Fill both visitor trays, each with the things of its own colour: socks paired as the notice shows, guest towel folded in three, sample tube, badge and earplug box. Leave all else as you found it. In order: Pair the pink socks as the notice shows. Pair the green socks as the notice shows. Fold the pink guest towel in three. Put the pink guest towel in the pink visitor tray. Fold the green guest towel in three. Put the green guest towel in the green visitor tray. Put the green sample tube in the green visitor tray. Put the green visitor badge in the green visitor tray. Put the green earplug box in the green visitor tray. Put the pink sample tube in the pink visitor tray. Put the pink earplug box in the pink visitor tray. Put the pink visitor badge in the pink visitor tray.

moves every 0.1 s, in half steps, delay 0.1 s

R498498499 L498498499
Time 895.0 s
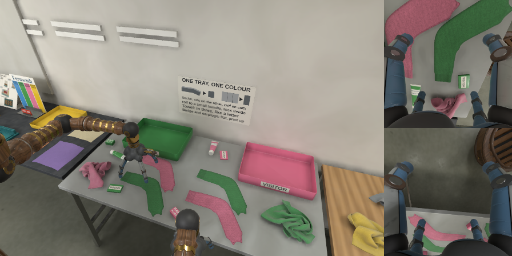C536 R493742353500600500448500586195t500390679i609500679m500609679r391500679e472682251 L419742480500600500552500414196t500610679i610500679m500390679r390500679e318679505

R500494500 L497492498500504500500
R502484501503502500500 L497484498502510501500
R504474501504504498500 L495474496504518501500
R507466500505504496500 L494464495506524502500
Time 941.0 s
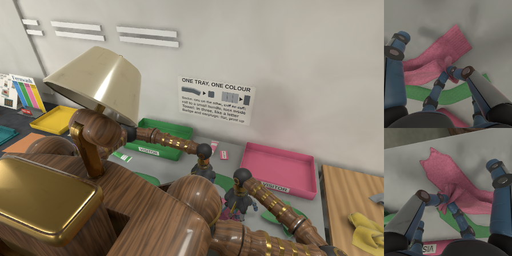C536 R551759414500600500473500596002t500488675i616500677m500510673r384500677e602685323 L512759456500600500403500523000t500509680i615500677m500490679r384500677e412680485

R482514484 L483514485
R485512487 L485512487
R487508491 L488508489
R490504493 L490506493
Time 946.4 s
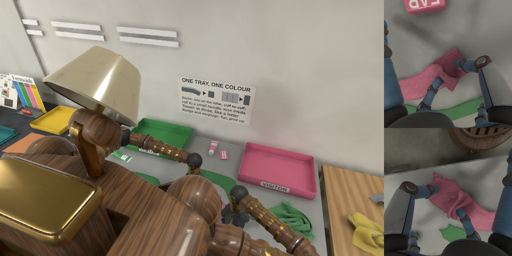C536 R547770400500600500474500596063t500458679i646500658m500541679r354500657e598689310 L500770451500600500403500524048t500534679i645500657m500466678r354500658e402687485

R497472500m500501500 L498472499m500500501
R497470500 L498470499
R497470500 L498468499
R497470498 L498470499m501500500
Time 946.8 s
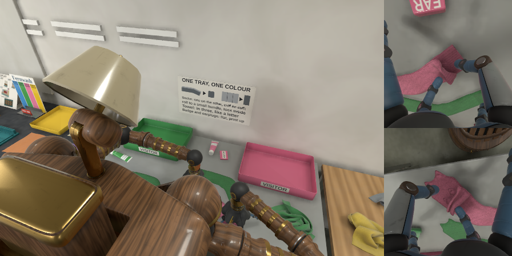C536 R547764401500600500474500596063t500458679i646500658m500541679r354500657e599686311 L500764452500600500403500523048t500534679i645500657m499466679r354500658e402684486

R498470499 L498472499
R498478499 L498478499
R498486499 L498484499
hold
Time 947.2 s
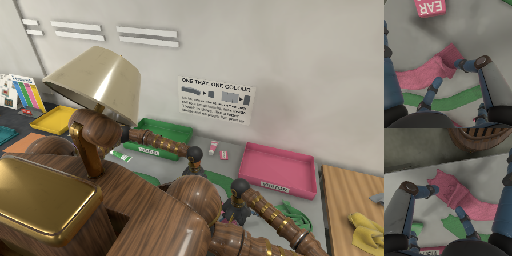C536 R548759400500600500474500596063t500458679i646500658m500541679r354500657e600684311 L500759451500600500403500523048t500534679i645500657m500467679r354500658e402682486

hold
hold
R496500505t500505500m500496500 L501500498502502501500
R497500508 L506502499
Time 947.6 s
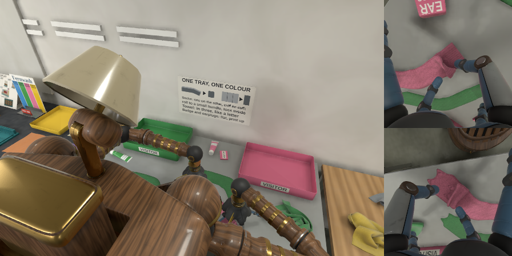C536 R548759401500600500474500596063t500458679i646500658m500541679r354500657e600683311 L501758451500600500403500524048t500534679i645500657m500467679r354500658e402682487

R499500512500498500500t500505500m500496500 L512502501500504500500e516494499
R498502516t500503499m500496499r501500501 L514502501498506499500
R498504520500498500500t500510496i495500504m500486495r505500504 L517504500500508500500
R499504522t500502499i500499500m500498499r501500500 L518504498500508500500
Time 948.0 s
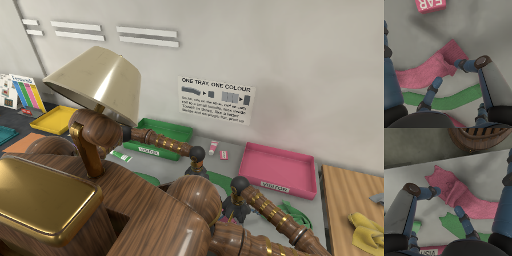C536 R548760404500600500473500596052t500464679i646500658m500536678r354500658e601684314 L504759452500600500404500527048t500534679i645500657m500467679r354500658e405681486

R500502520500498500500t500506498i496500503m500492497r503500503 L518504498500506500500
R500502520t500495502i503500498m500506503r497500497 L518504498500506500500
R500506520500498500500 L516508502500506500500
R498510516 L514512501501504498500
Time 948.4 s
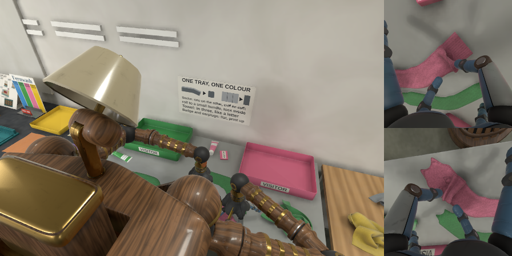C536 R548761409500600499471501596044t500468677i645500659m500531677r356500659e602685320 L508761452499600500405499532048t500534679i645500657m500467679r354500658e410681485

R497514510 L510516500501504498500
R498518506r497500497 L504518498
R499520502r497500497 L498520499500502500500
R497520498r497500497 L497520500
